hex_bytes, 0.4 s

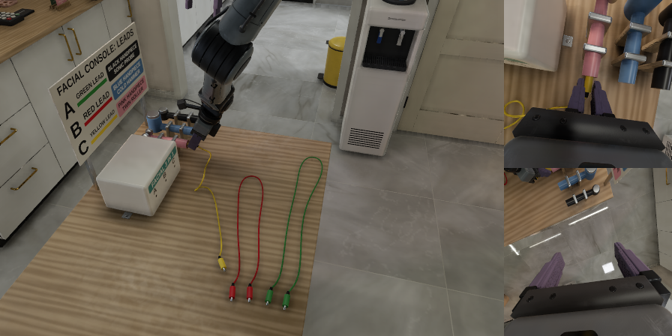R -158 429 1235, -13 99 -5, -89 -10 44, 94. L -186 756 949, -44 89 11, 24 0 97, 17. Base. Camera 816, 0 67 74, 100 0 0

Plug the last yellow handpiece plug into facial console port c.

8008008008008008000008038047E3800800800A9B800800800
